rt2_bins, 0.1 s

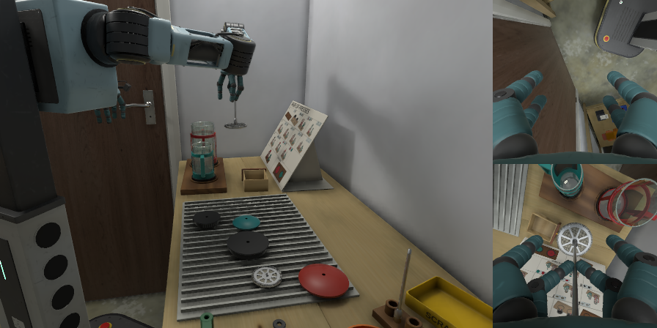R 563 -213 1072, -7 5 -100, 57 82 0, 78, tips 19 -47 131, 19 47 131, -19 8 128, -19 -8 128. L 383 203 999, 0 1 -100, -97 -26 0, 80, tips 19 48 131, 19 -48 131, -19 -48 131, -19 48 131. Base. Camera -470 -758 1201, 86 40 -32, 42 -91 -1

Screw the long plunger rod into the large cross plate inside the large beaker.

0 130 147 133 128 128 133 76 128 128 128 128 128 128 128 128 128 128 128 128 128 128 128 128 128 128 71 128 128 128 128 128 128 128 128 128 128 128 128 128 128 128
